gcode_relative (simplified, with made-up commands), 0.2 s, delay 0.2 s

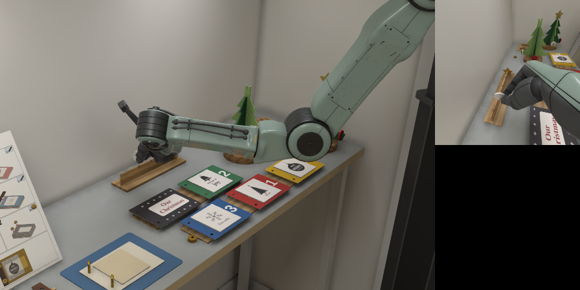R 541 -400 89, 28 -54 -79, -90 -43 -3, 0, tips 19 47 149, 22 65 151, 8 53 79, -13 50 71. Camera 979 1017 862, -37 -82 -44, -92 39 5

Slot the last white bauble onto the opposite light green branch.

G91 G1 X-32.5 Y2.7 Z7.5 A0.5 B-0.1 C5.9 S0.0
